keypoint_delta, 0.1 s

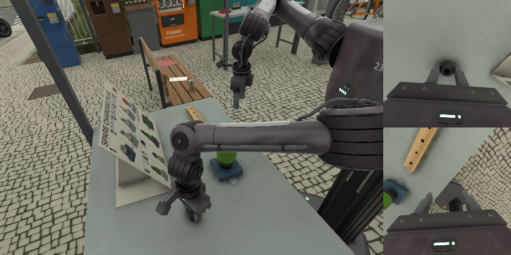R 159 434 712, 0 100 0, 46 0 89, 72. L -45 566 309, 0 100 0, -68 0 74, 35. Base. Camera 583, -5 62 79, 100 9 0

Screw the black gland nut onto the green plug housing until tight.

R500500500 L500473501502500489497500511 B500500500
